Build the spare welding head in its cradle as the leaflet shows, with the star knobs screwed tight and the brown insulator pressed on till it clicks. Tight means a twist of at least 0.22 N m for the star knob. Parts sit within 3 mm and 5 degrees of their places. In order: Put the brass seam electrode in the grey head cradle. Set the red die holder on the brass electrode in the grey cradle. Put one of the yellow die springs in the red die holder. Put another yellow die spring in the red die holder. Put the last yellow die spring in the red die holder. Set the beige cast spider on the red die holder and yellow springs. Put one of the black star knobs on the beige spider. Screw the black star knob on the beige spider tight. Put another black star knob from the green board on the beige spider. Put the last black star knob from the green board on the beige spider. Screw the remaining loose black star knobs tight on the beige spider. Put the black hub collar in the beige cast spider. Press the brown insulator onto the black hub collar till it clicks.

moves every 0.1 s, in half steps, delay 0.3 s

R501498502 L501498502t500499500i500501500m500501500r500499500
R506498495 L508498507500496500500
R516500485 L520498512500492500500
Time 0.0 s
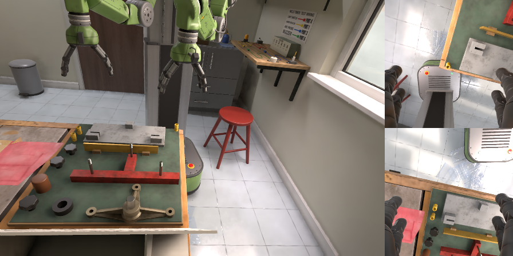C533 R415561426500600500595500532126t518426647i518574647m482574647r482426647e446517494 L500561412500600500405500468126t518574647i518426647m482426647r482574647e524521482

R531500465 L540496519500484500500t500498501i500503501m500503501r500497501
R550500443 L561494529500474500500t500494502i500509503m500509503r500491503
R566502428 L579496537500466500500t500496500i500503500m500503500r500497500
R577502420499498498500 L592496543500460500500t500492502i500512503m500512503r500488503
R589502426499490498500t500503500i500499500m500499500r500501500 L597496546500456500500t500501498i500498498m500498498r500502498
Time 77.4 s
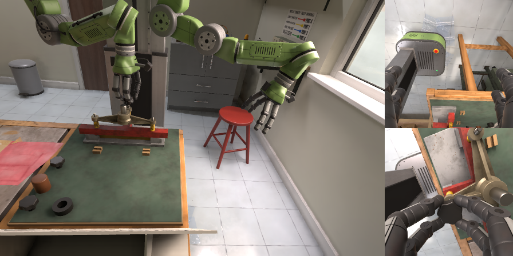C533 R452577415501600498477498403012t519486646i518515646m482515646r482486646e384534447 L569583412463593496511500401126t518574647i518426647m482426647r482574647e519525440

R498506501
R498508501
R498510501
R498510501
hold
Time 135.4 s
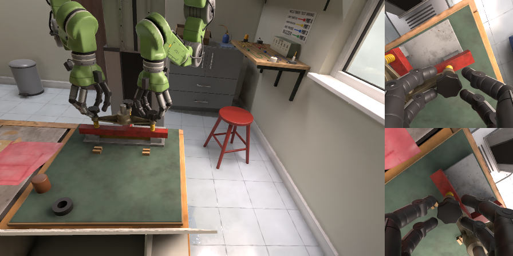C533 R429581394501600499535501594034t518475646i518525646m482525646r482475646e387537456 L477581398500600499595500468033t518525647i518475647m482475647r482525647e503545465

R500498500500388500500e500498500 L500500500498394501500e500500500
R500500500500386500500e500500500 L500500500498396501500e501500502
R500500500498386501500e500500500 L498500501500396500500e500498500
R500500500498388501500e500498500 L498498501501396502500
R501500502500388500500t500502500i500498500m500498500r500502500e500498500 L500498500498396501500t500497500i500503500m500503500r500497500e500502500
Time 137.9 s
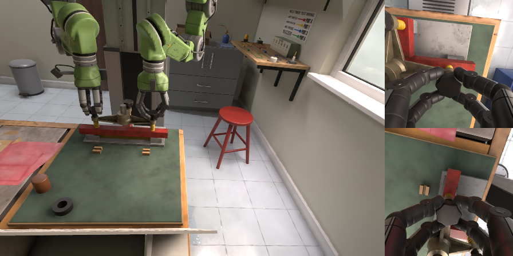C533 R429581394500600500481500598011t519487644i518514645m482514645r482488644e388544454 L477581397500600499600500504012t519513645i518485645m482487645r482512644e504539467

R499496498500618500500e502500499 L501498502499616498500e501502502
R500496500500620500500e502498499 L501498502499616498500e501502502
R500496500500620500500t499518491i500471485m500473485r500526486e500498500 L501498502499616498500e500500500
R500496500500618500500e498496501 L501498502500616500500e501502502
R498496501499616498500e498498501 L503498500500616500500i500526487m500521489r500479489e500504500
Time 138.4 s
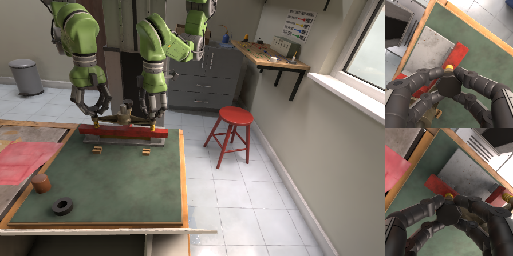C533 R429581394500600500579500561011t519487644i518514645m482513645r482488644e389545454 L476581398500600500548500412012t519514645i518485645m482487645r482512644e504539467

R498496501499616498500e500498503 L503498500499616498500e499504498
R500496500500616500500e500500500 L500498500499616498500
R501496502500616500500e500500500 L500498500500616500500e500494500
R501496502499616498500t499514494i501478490m501479490r501520491e498498501 L500498500500616500500t499488495i500520491m500516493r500484493e499504498
R501496502499616498500t500505498i500492497m500493497r500507497 L500498500500616500500t500496498i500507497m500506498r500494498
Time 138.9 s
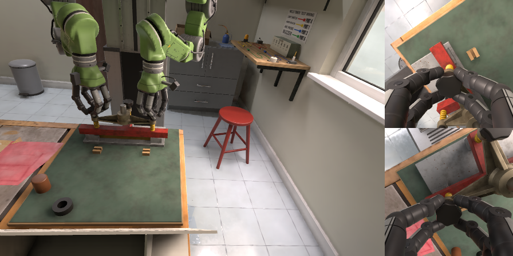C533 R429581394500600500589500455011t519487644i518514645m482513645r482488644e389544454 L477581398500600500443500418012t519514645i518485645m482488645r482512644e504539467

R501498502500608500500t500499500i500501500m500501500r500500499e502508496 L500498500500608500500t500501500i500499500m500499500r500501500e500498500
R501498502500568500500i500501500m500501500r500499500 L500500500500566500500t500501500r500501500
Rt500499500i500502500m500501500r500499500 L500500500500522500500t500502500i500499500m500499500r500501500
Rt500498500i500502500m500501500r500498500 L500500500500504500500t500502500i500499500m500499500r500502500
Rt500494500i500505500m500506500r500493500 Lt499506500i500495500m500493500r500507500
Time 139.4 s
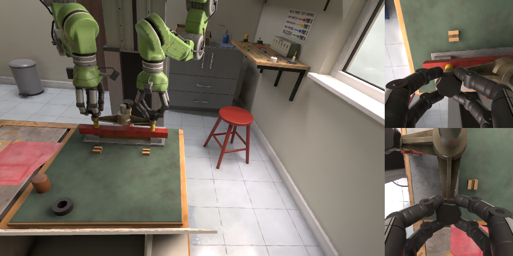C533 R429581394500600500502500400014t519486645i518515645m482515645r482486645e389546454 L477581398501600500401501512015t519515645i518484646m482486645r482513645e504538467

Rt499491501i500508501m500508500r500490501 Lt499509501i500493500m500490501r500511501
Ri500506501m500509500r500489501 Li500493500m500488501r500511501
R500500500500492500500m500504501r500495501 L500500500500492500500i500496500m500493501r500506501
R500500500500450500500t500499501 L500500500500452500500i500499501m500498501r500502501
R498500501500406500500 L500498500498408501500
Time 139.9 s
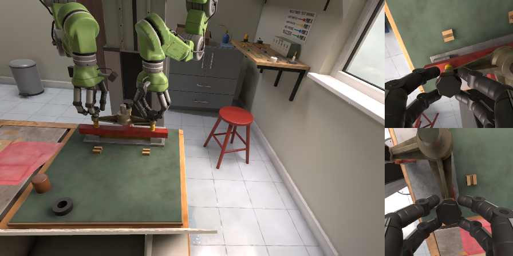C533 R429581394500600499492499400026t519479645i518521646m482521646r482480645e389546454 L477581398501600500402501522026t519521646i518479646m482480645r482519645e504538467

R498500501500388500500 L500498500498390501500
R501500502500384500500 L500500503500386500500m500501500
R500500500500384500500e495472506 L498500501500386500500
R500498500500382500500e496482505 L500500500500386500500e498510494
R500498500498382501500 L500500500501386502500
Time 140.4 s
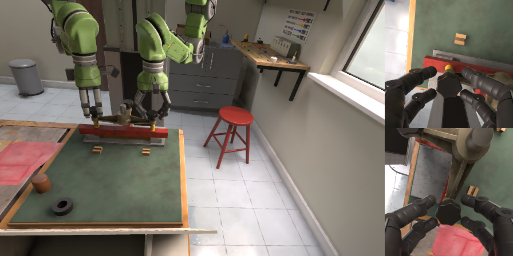C533 R429581394500600500549499413033t519475647i518524646m482525647r482475646e388543455 L477581398500600499406500465034t518525646i518475647m482474647r482525646e504542466

R500500500498384501500e497494502 L500500500501386502500e499500498
R501500502500384500500e500500500 L500500500500386500500e500494500
R500500500500384500500e502504499 L501500502500386500500e501496502
R498500501498382501500e502506499 L500500500500386500500e500500500
R500498500498382501500 L500500500500386500500
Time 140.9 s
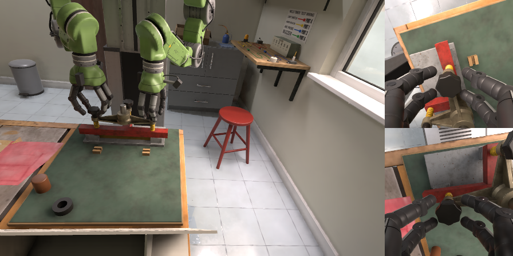C533 R429581394500600500600500507033t519475647i518524646m482525647r482475646e388539456 L477581398500600500488500401034t518525646i518475647m482475647r482525646e503545465

R500498500500384503500 L500500500500386500500
R500500500500384503500e500494500 L500498500500386500500
R501500502500382500500e500506500 L498500501500386500500
R501500502500382500500 L498500501500386500500
R500498500500384500500e498500501 L500498500500386503500e503484508
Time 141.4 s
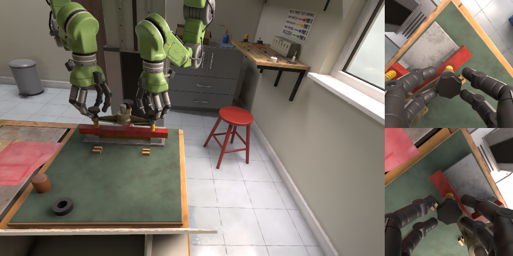C533 R429581394500600500538500593033t519475647i518524646m482525647r482475646e388537456 L477581398500600499583500444034t518525646i518475647m482475647r482525646e503546465

R498500501500384500500e500506500 L501500502500386503500e502484509
R500500500500384500500e500504500 L501500502500386500500e502496503
R500500500500382500500e500502500 L500500500500386500500e500502500
R500498500500382500500e500502500 L499500498498386501500e500502500
R500498500498384501500t500503500i500498500m500497500r500502500e500504500 L500498500498386501500t500498500i500503500m500503500r500498500e501498502
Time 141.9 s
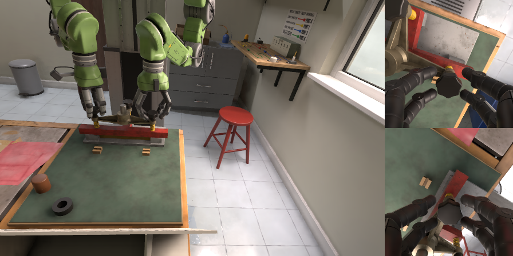C533 R429581394500600500433500574033t519475647i518524646m482525647r482475646e388538456 L477581398500600499588500547034t518525646i518475647m482475647r482525646e503545465

R500498500498382501500t500509500i500492500m500491500r500507500 L501498502500386500500t500492500i500509500m500509500r500492500e500500500
R500500500500390500500t500511500i500489500m500489500r500511500e500490503 L500500500500394500500t500489500i500511500m500511500r500489500
R500500500500432500500t500503499i500495499m500494498r500505499 L498500501498434501500t500494500i500506499m500506499r500495500
Rt500509496i500485495m500484494r500515495 L500500500500478500500t500496500i500501499m500505499r500495500
Rt500516492i500477488m500476488r500523489 Lt500496499i500509497m500509497r500493498
